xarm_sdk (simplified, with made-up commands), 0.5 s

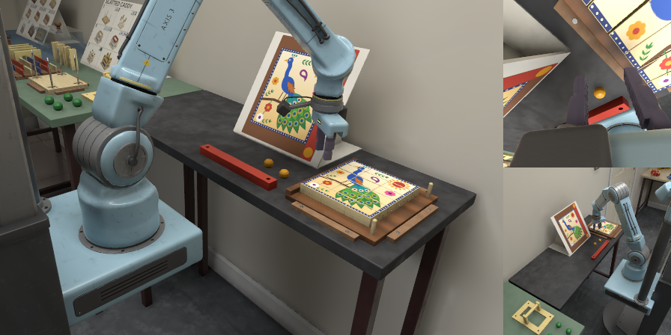R 468 -165 73, 2 3 -100, -51 -86 -4, 38. Base. Camera -249 -681 443, 63 64 -45, 73 -68 4
arm.set_servo_cartesian([468.1, -164.8, 73.2, -177.9, -0.1, -30.8])
arm.set_gripper_position(449)
base.move(0.0, 0.0, 0.0)

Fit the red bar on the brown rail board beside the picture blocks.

arm.set_servo_cartesian([418.0, -49.9, 73.9, -180.4, -0.5, -68.0])
base.move(0.0, 0.2, 0.0)
